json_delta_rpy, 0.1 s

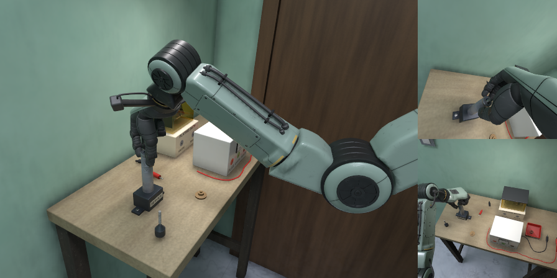R 766 115 144, 0 0 -100, 85 -52 0, 27, tips 20 32 149, 32 78 150, 8 78 150, -13 52 67. Camera 359 542 484, 44 -77 -45, -85 -52 6

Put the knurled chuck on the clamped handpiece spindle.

{"arm": {"grip": 0.23, "index": {"index_x": -1.0, "index_y": 0.8, "index_z": 0.0}, "ring": {"ring_x": 0.0, "ring_y": -2.0, "ring_z": 3.0}}}
